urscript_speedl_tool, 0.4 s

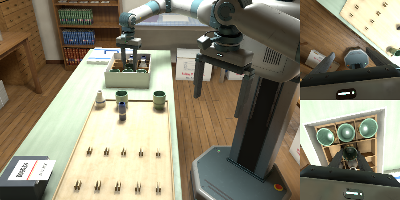R -112 564 1257, 0 100 0, -93 0 36, 53. L 195 375 590, 0 100 0, -68 0 73, 128. Base. Camera 632, 0 53 85, 100 0 0

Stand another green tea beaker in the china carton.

speedl(in_tool([0.000, 0.002, 0.001, 0.01, 0.00, 0.00]), a=5) # right
rq_move(121) # right
speedl(in_tool([0.000, 0.000, 0.000, 0.00, 0.00, 0.00]), a=5) # left
rq_move(0) # left
set_base([0.000, 0.000, 0.000])
